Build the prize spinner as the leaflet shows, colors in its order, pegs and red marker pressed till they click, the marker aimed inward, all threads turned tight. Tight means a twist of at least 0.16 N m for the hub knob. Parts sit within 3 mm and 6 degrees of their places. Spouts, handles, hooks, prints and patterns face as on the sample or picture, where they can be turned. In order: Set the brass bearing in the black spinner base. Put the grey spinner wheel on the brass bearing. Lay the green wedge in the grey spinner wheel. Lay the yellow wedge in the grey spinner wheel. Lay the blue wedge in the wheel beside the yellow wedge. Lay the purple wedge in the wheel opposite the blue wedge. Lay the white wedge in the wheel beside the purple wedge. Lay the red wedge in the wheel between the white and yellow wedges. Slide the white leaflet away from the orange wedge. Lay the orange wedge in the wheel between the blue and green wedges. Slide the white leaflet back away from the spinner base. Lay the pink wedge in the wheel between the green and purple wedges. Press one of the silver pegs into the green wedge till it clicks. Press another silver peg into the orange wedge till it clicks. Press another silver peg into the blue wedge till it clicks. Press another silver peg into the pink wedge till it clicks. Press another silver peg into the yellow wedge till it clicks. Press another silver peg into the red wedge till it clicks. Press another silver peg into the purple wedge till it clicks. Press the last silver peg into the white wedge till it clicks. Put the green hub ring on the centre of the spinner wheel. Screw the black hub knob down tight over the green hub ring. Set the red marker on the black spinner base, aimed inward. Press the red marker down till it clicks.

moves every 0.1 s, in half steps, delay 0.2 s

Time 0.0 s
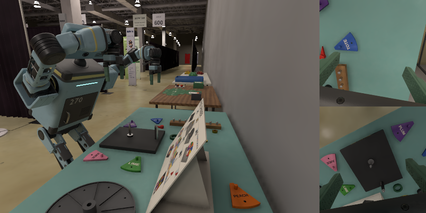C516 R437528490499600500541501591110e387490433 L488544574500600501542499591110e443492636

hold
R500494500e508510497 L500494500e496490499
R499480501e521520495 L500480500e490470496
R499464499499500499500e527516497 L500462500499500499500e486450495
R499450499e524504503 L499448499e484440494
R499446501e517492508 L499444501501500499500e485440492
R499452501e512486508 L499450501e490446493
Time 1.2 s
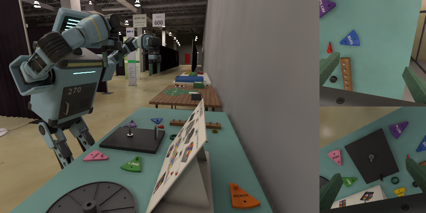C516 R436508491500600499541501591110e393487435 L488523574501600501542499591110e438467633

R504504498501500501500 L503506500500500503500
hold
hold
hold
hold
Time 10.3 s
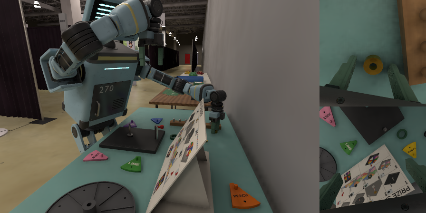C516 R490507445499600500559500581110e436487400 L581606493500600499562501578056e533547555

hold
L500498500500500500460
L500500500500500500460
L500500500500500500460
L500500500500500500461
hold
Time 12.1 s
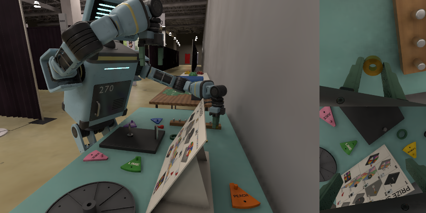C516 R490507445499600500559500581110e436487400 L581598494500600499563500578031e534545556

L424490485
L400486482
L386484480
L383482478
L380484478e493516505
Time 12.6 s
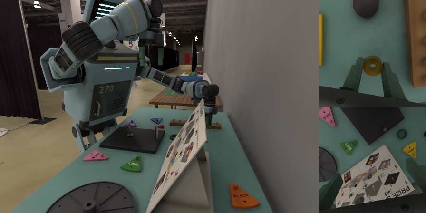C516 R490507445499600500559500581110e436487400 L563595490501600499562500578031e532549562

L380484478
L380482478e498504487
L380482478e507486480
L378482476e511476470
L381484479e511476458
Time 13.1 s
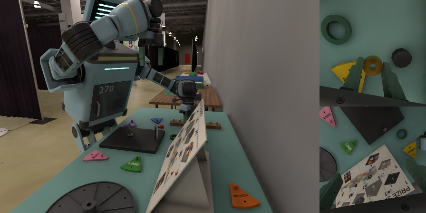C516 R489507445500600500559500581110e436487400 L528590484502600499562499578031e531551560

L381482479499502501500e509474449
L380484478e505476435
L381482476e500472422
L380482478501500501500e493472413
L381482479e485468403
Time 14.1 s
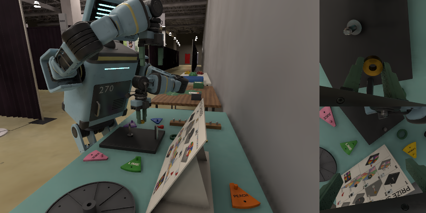C516 R490507445499600500559500581110e436486400 L467582473502600499563499578031e525537518

L474496496
hold
hold
hold
L501508499
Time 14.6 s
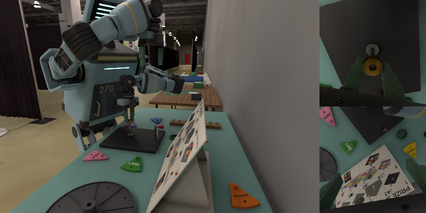C516 R490507445499600500559500581110e436487400 L457581472502600499563500578031e521537512

L500518497
L500522497
L500520500
L500516500
L500510500
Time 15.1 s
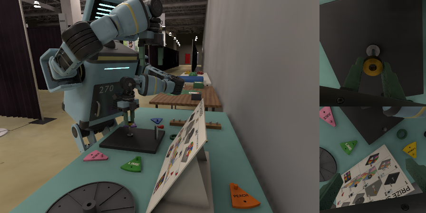C516 R490507445499600500559500581110e436487400 L457585471502600499563500578031e521539513

L500508500
L500510500
hold
hold
hold
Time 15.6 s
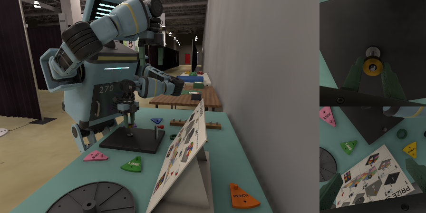C516 R490507445499600500559500581110e436487400 L457588471502600499563500578031e521540513

L500508500
L500518500
L501532501
L500540500
L500540500
L500534500
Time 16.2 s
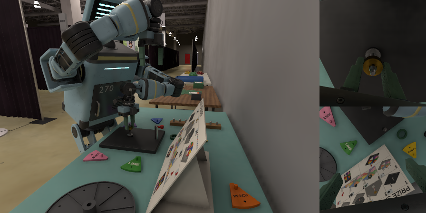C516 R489507445499600500559500581110e436487400 L457593471502600499563500578031e520544514

L500524500
L500512500
hold
hold
L500500500
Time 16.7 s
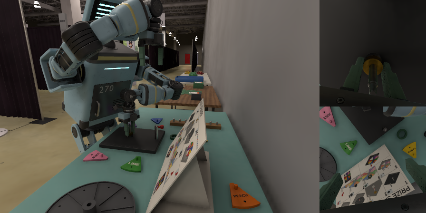C516 R490507445499600500559500581110e436487400 L457599471502600499563500578031e520546516

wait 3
R494514486500500500460e484498485 L500500500500500500515
R486530468500500500460e463496469
R473552443500506500460e435492452 L500494500
R465570425500510500466e414484446 L500482500e500492500
R460582416500514500500e411500446 L500452500e505480488
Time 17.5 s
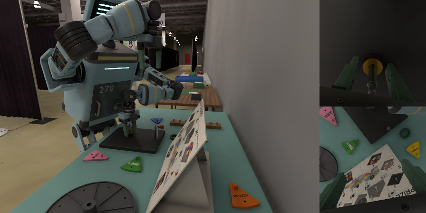C516 R487514438500600500560500580082e428486394 L457599471502600499563500578046e520546516

R460582413500518500500e421530450 L506420500
R461580411500518500500e425548451 L529402494
R461582411500520500500e429548460 L555406490e535424512
R460584413500522500500 L584438490e547426540
R460582413500522500500 L609472493501500501500e549454565
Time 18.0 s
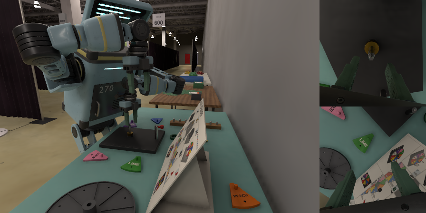C516 R476536414500600500572500569062e407493381 L463579470502600499563500577046e525534515

R462582414500522500500 L619488502e545476581
R460584413500524500500 L622492514
R462580414500524500500 L617490522
R460580413500522500500 L618488528500500500500
R460582413500522500500 L618488528
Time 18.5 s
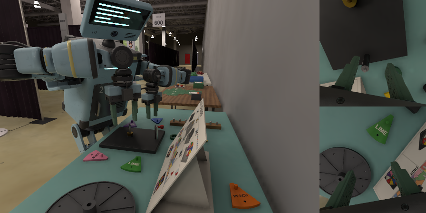C516 R466558391500600501586500552062e389505375 L494573472501600500563500577046e536526537

R460582413499520499500 L616488527
R460582410497520500500 L617490522
R462580414499518501500 L611490517
R462582414500516500500 L587494511
R463578418500514500500 L556496507e502490513
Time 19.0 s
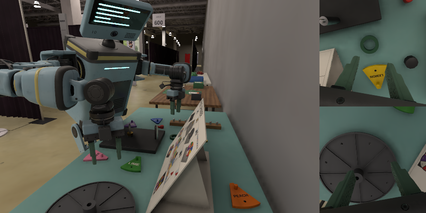C516 R454583364500600501594500533062e379514375 L527570479500600500563500577046e540523555

R470560435 L527498503e502492504
R481538458499502499500 Le501494501
R491518481
hold
hold
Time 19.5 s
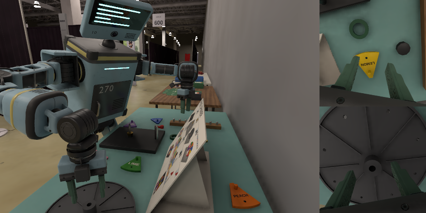C516 R449595352500600501596499529062e377520375 L532569480500600500563500577046e540521557

hold
R501514499
R501528499
R501540499
R501540499
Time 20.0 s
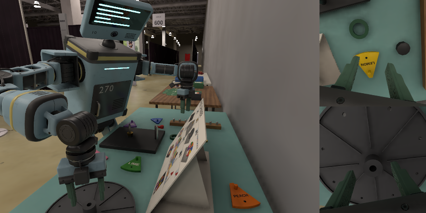C516 R449599352500600500596499528062e377521375 L532569480500600500563500577046e540521557

R501528501
R500514500
hold
hold
R500500500500500500460
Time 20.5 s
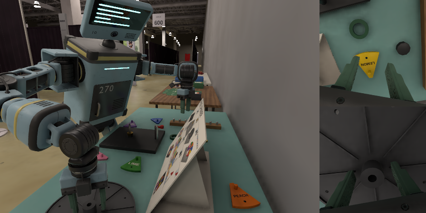C516 R449604352500600500596499528062e379523375 L532569480500600500563500577046e540521557

R500500500500500500460
R500500500500500500460
R500500500500500500462
hold
hold
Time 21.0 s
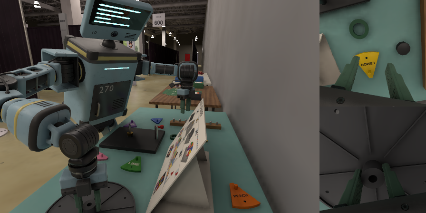C516 R449604352500600500596500528034e379523375 L532569480500600500563500577046e540521557

R500498500
R500490500
R500478500
R501460501
R500454500
R500466500
R500486500
hold
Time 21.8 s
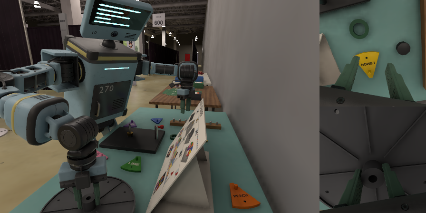C516 R449597352501600500596499528034e377521375 L532569480500600500563500577046e540521557

hold
R502492521
R502486548
R507478582e486486501
R508472610e486486501
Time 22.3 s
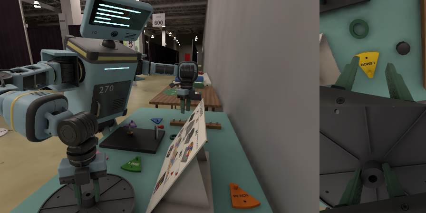C516 R449596355500600500596499528034e376520375 L532569480500600500563500577046e540521557

R509468624e494490500
R509468624e504490498
R511466623e515490498
R511468625e527494497
R511466628e538492497
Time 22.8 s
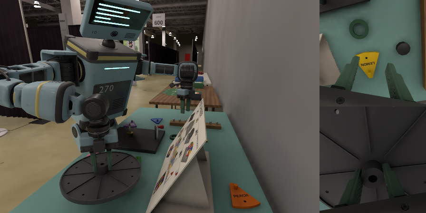C516 R451588385500600500596500528034e375517375 L532570480500600500563500577046e540521557

R509468627e552494499
R511468625e567494501
R511472625e580496504
R509478627e595496511
R511484628e607498519
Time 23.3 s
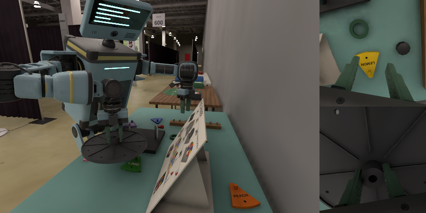C516 R453580419500600500596500528034e392516375 L532569480500600500563500577046e540521557

R509490630e618504534
R512494630e623508543
R511502628e625512559
R509506621e617516568
R506502595e587512559
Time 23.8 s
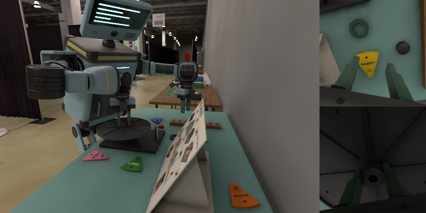C516 R455577454500600500596500528034e424517386 L532570480500600500563500577046e540521557

R503504562e554508541
R501502528
hold
R500498500
hold
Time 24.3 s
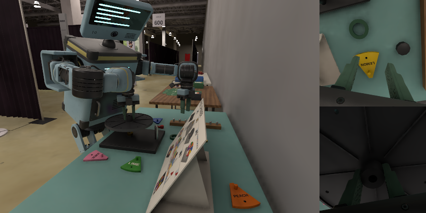C516 R456579472500600500596500529034e438519396 L532569480500600500563500577046e540521557

hold
R501502499
R501508499
R500510500
R500506500
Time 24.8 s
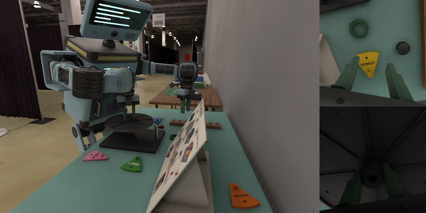C516 R456580472500600500596500529034e438520396 L532569480500600500563500577046e540521557

R500506500
R500506500
R500504500
hold
hold
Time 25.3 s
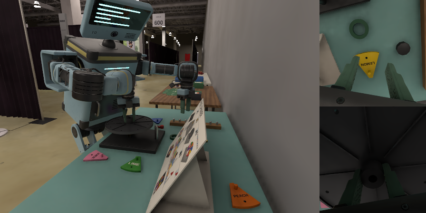C516 R456582472500600500596500529034e437521396 L532569480500600500563500577046e540521557

hold
R499502501
R497506500
R497506500
R500506500
R501506501
